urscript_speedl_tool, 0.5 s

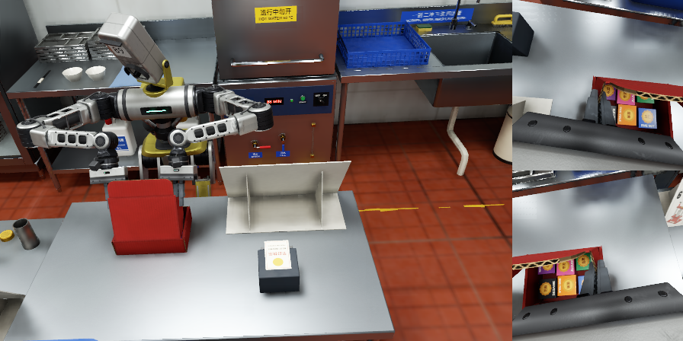R -512 901 1008, 3 83 -56, -99 -3 -11, 2. L -291 902 1009, -2 83 -56, -99 4 10, 2. Base. Camera 1867, -3 61 79, 100 5 0

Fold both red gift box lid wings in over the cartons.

speedl(in_tool([-0.060, -0.013, 0.009, -0.10, 0.48, 0.24]), a=5) # right
rq_move(254) # right
speedl(in_tool([-0.060, 0.012, 0.008, 0.10, 0.48, -0.25]), a=5) # left
rq_move(255) # left
set_base([0.000, 0.000, 0.000])
